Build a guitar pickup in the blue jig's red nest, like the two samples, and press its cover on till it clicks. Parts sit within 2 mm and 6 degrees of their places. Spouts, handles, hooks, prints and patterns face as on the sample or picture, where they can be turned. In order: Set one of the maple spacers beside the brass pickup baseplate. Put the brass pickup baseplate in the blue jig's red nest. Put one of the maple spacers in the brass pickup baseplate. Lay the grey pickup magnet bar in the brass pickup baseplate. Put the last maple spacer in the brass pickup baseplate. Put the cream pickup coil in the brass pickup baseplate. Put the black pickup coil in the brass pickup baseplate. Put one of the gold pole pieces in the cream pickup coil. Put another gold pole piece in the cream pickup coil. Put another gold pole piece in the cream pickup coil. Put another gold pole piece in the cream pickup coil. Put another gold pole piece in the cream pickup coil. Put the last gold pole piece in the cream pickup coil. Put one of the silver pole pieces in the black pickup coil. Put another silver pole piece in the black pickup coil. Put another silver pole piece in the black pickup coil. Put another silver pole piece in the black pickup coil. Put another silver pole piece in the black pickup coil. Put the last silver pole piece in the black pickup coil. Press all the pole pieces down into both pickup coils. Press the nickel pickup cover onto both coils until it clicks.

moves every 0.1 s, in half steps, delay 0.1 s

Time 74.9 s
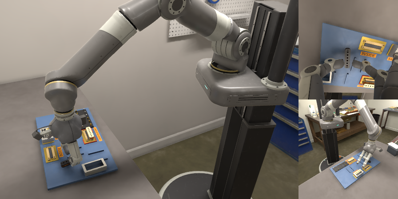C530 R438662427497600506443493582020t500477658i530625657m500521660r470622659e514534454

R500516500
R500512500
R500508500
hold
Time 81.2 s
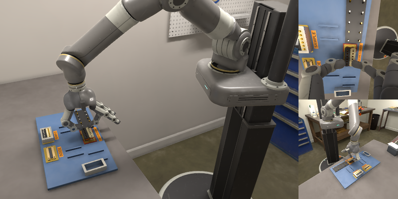C530 R444657463506600503591493541017t500479658i530621660m500519661r470623658e518527455

R500500502t500504500m500495499
R502500508499500502500t500501499i500503497m500497498r500500501
R502500518t500503499i500499500m500495498r500494505
R504500536497500505500t500499500i500504497m500499500r500499500
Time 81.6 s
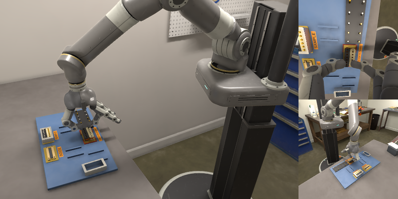C530 R444657465505600502591494541011t500481657i530620662m500515659r470623659e518526456

R508502552497500507500t500501499i500503497m500497499r500500499
R509504557497500507500t500502501i500506494m500499501r500506495
R506508554496500507500t500501500i500504496m500499500r500506495
R505516540497500507500t500502499i500502499m500496499r500502498
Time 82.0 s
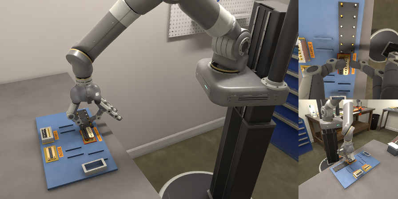C530 R446658476500600499591500541008t500482658i530619662m500514659r470622660e517522463

R504522524t500501500i500505495m500499500r500503497
R503522512t500502499i500503497m500497499r500499500
R501520504t500501501i500504496m500502501r500503497
R500514500r500502498
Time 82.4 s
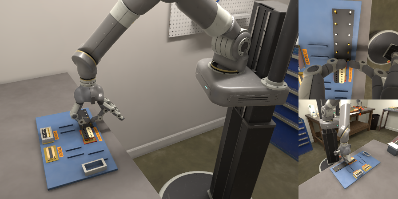C530 R446662480499600499591502541004t500484657i530623658m500511659r470622658e515523464

R500508498
R500504500
R500502500
hold
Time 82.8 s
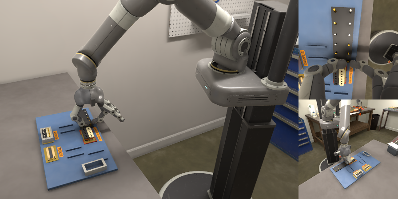C530 R446664479499600499591502541006t500484658i530624657m500513660r470624657e514524464

hold
Rt500504500m500496500
Rt500505500
Rt500505500m500495500
Rt500504500m500496500
Rt500501499i500500501m500498499r500500501
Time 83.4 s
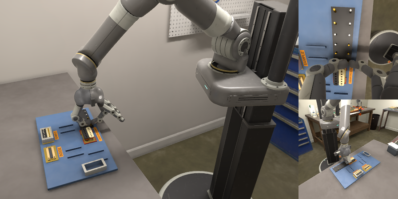C530 R446664479499600499591502541000t500488658i530624657m500509660r470624657e514524464

Rt500504497i500496503m500492495r500496504
Rt500509494i500493506m500485491r500493506
Rt500511493i500492506m500482489r500493506
Ri500492506r500492506
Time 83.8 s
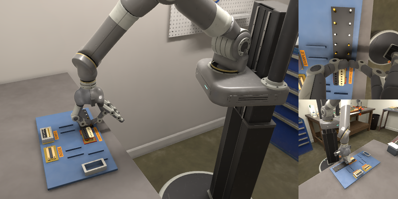C530 R446664479498600499591502541000t500488658i530620661m500509660r470620661e514524464

R500494500t500512492i500492506m500481488r500492506
R500488500i500492505r500492506
R500480500i500492505r500492505
R502474500i500492505r500492505
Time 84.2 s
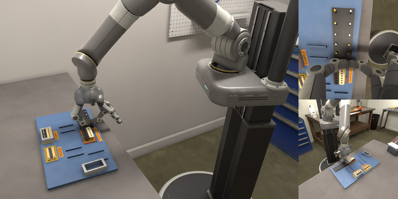C530 R446662479498600499591502541000t500488658i530610668m500509660r470611668e516523464

R502472491i500492505r500493504
R505474478i500492504r500492504
R510480456499500502500i500491504
R514488437r500495503
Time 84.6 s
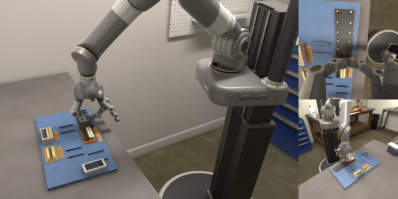C530 R447656476498600499591502541000t500488658i530600674m500509660r470601674e520519462

R515496431i500496502r500495502e523496474
R513502433500500502500
R511506450
R508510471
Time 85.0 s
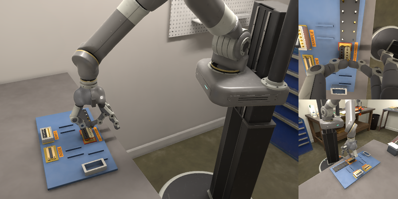C530 R450656461496600499591504541000t500488658i530595676m500509660r470595676e525519456

R504512489
R501512498
R500506500498500500500
hold
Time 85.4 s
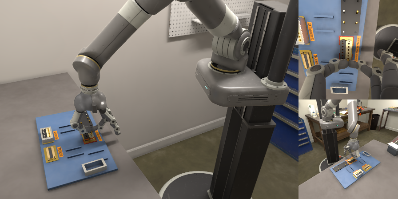C530 R451658459496600499591504541000t500488658i530594676m500509660r470595676e524520455

hold
hold
R500502500
R500506500
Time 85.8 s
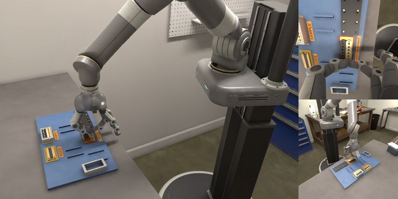C530 R451658459496600498591504541000t500488658i530594676m500509660r470595676e524520456

R500508502
R500506502
hold
R500502500
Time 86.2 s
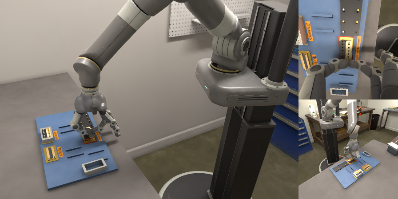C530 R451659459496600498591504541000t500488658i530594676m500509660r470595676e523521456

hold
hold
R500506500t500514490m500479485
R500514500t500516489m500476483
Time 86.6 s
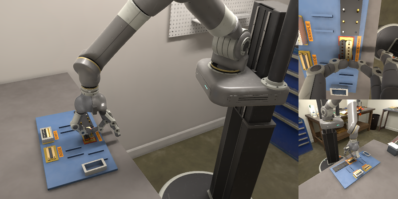C530 R451660459496600498591504541000t500488658i530594676m500509660r470595676e523521455

R500518500m500475482
R500520500
R500518500501500498500
R500516500
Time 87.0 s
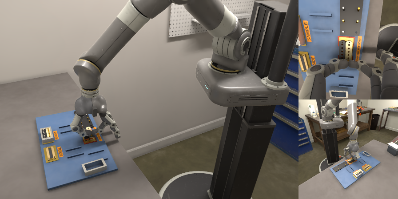C530 R451662459496600498591504541000t500488658i530594676m500509660r470595676e522523455

hold
R502512500500500500500
hold
hold
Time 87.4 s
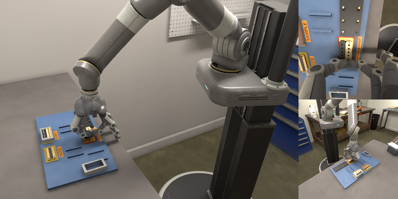C530 R450662459496600498591504541000t500488658i530594676m500509660r470595676e522523455

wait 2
R500506500t500510494m500485491
R500500500t500501499m500498499
R500498500t500499500m500501500
R500496500t500497500m500503500
R500490500t500496500i500507497m500505500r500507497
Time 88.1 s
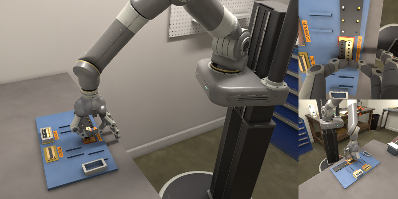C530 R451662459497600499591504541000t500488658i530594676m500509660r470595676e522523455

R500484502i500516492r500518490
R494482512i500517491r500520488
R484482526i500516490r500518488
R466488549i500514489r500512491
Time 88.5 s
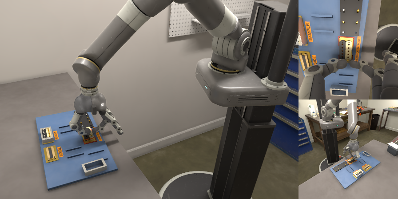C530 R450659460497600499591504541006t500484658i530611668m500514660r470613666e523521456

R454494568500500498500i500511491r500509493
R450500577501498498500
R453506573i500504497
R465514553500500500500r500501499
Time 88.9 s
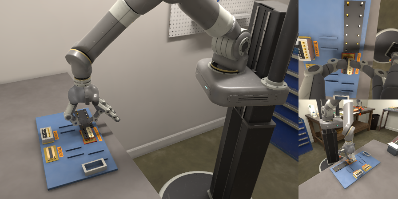C530 R440657475498600499591502542006t500484658i530623658m500514660r470624657e514525464

R479522534
R489522515
R497518505
R500514500
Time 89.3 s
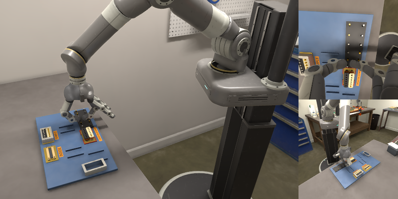C530 R435662482498600499591502542006t500484658i530625657m500514660r470625657e510528466

R502510500
hold
R501502498
hold
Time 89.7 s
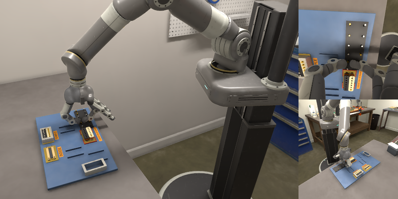C530 R436664482498600499591502542006t500484658i530625657m500514660r470625657e509529466

R500500500
Rt500504500m500496500
Rt500505500m500495500
Rt500505500m500495500
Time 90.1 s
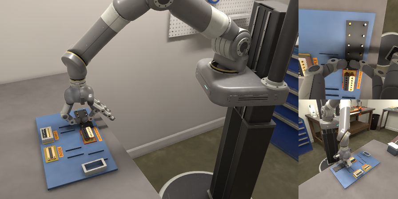C530 R436664481498600499591502542001t500487658i530625657m500511660r470625657e509529466

Rt500505500m500495500
Rt500502498i500499501m500495497r500498501
Rt500506495i500496503m500489493r500493506
Rt500510492i500492506m500482488r500493506
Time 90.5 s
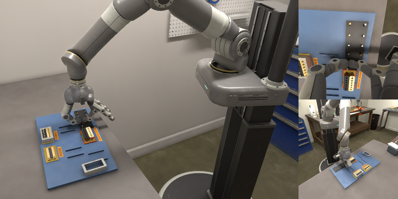C530 R436664481498600499591502542000t500488658i530623659m500509660r470622659e509529466

Rt500511492i500493506m500482488r500492506
Rt500512492i500492506m500481488r500492506
R500496500i500492506r500492506
R500488500i500492506r500492505
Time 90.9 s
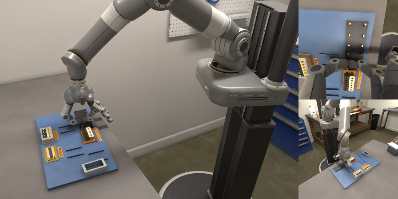C530 R436663481498600499591502542000t500489658i530613667m500509660r470612667e510529466

R500480500i500492505r500492505
R502474500r500492505
R506472490i500497502r500492505
R513472478i500495502r500492504
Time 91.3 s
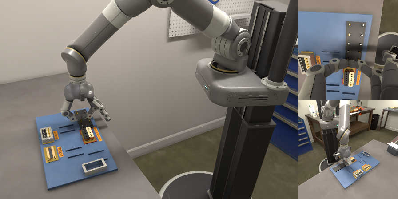C530 R436658481498600499591503542000t500489658i530605672m500509660r470602673e512526466

R529480458
R543488439
R547496429500500502500i500495502r500497501
R544500434i500494503
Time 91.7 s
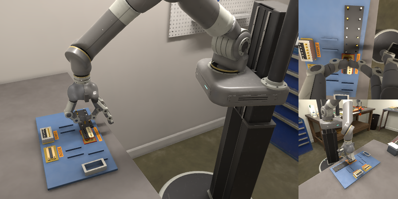C530 R444655469497600499591503542000t500488658i530599674m500509660r470596676e520521460

R534506451
R520510471498502500500
R507512488
R503510497
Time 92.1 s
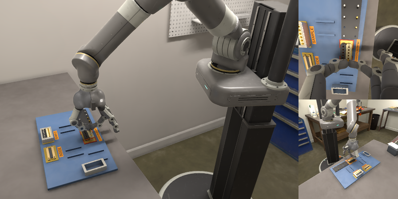C530 R449657461496600499591504541000t500488658i530594677m500509660r470595676e524520456

R500506500
R500502500
hold
hold
R500504500
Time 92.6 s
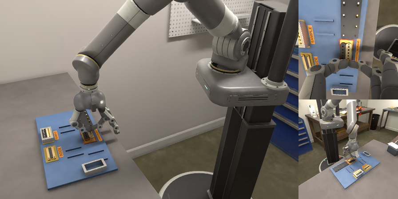C530 R450658461496600498591504541000t500488658i530594677m500509660r470595676e523521456

R500508500
R500508502
R500506502
R500504502
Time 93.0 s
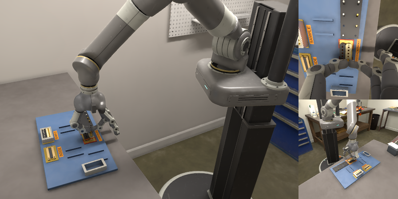C530 R450659461496600498591504541000t500488658i530594677m500509660r470595676e523521456

hold
hold
R498508500t500515489m500477484
R498514500t500516489m500476483
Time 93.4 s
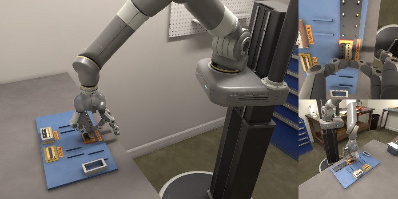C530 R450660461496600498591504541000t500489658i530594677m500509660r470595676e522522456

R500518500502498500500t500517488m500475482
R500520500
R500522500
R500520500
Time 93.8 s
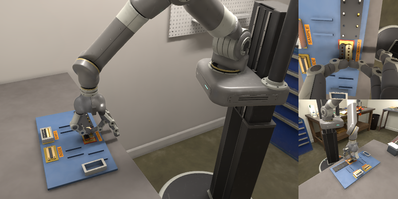C530 R449662461496600499591504542000t500489658i530594677m500509660r470595676e522523455

hold
hold
R500506500t500513492m500480488e496500507
R500500500t500504497m500493496
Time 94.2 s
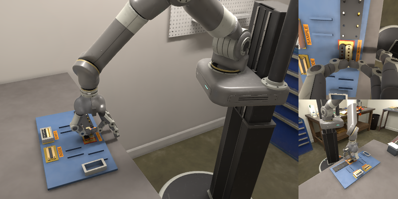C530 R449662461496600499591504542000t500489658i530594677m500509660r470595676e521523456

R500498500t500499500m500501500
R500496500t500498500m500502500
R500490500t500496500m500504500
R500484502t500496500i500513494m500504500r500512494
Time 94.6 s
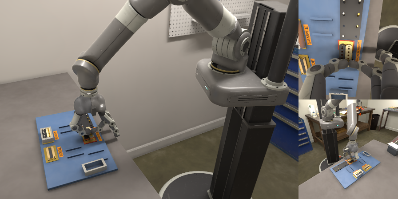C530 R449661461496600499591504542001t500487658i530594677m500511660r470595676e522522456

R498482511i500517491r500520489
R494482526i500517490r500520488
R487486550500500498500i500513491r500516489
R482492572i500511491r500511491
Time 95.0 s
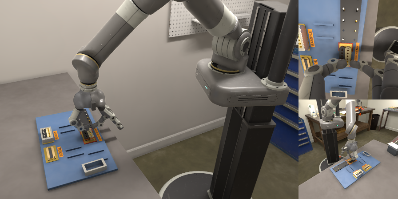C530 R448657467497600499591503542006t500484658i530614666m500514660r470617664e521520459

R480500583500500498500i500509492r500507494
R481508578i500507494r500504496
R485516557i500505496
R490520535502500500500
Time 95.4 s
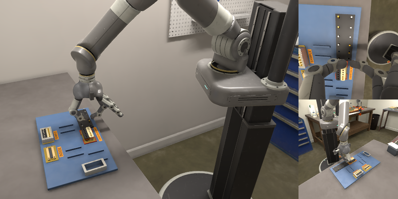C530 R444659483498600499591503542006t500484658i530624658m500514660r470623658e515521467

R497522515r500501499
R501520504
R500514500500500500500
R500510500
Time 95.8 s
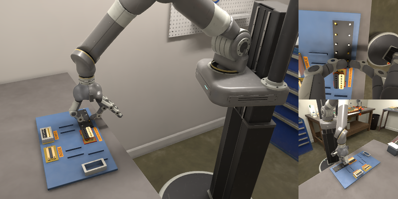C530 R443663485498600499591502542006t500484658i530625657m500514660r470624657e512524468

hold
hold
R500500500
hold
Rt500504500m500495500
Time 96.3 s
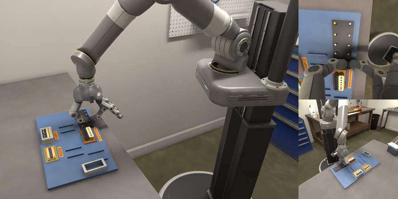C530 R443664485498600499591502542006t500484658i530625657m500514660r470624657e512525468

Rt500505500
Rt500505500m500494500
Rt500504500
Rt500502498i500499501m500495497r500499501
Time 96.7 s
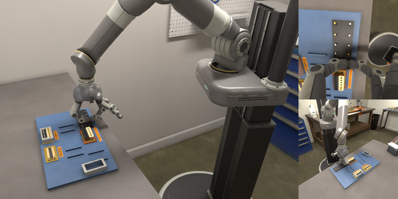C530 R443664485498600499591502542000t500488659i530625657m500509661r470624657e512525468

Rt500506495i500495504m500489492r500496503
Rt500510493i500493506m500482488r500494505
Rt500511493i500492506m500482488r500492506
Ri500492506m500481488r500492506
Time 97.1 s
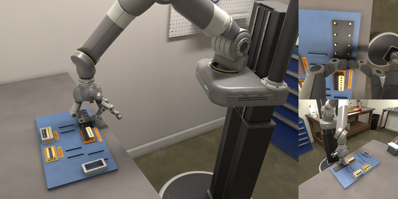C530 R443664485498600499591502542000t500488658i530618662m500509660r470619661e512525468

R500494500t500512493i500492506r500492506
R500488500t500512492i500492505r500492505
R502480500i500492505r500492505
R501474498i500492505m500481487r500492505
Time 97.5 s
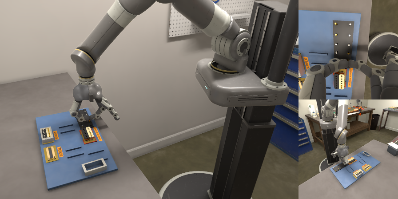C530 R443661485498600499591502542000t500488658i530608669m500508661r470609668e513523468

R504472489i500492505r500494504
R505474476i500492505r500494504
R510480456i500494503r500493504
R514488435499500502500r500493504
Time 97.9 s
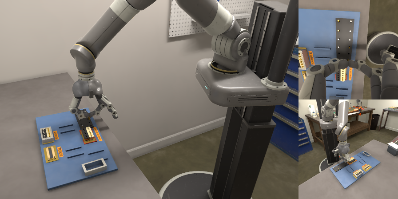C530 R445656480498600499591502542000t500488658i530599675m500508661r470601673e517520465

R516496426r500494503
R517502430i500498501
R512506448
R507508470498502500500
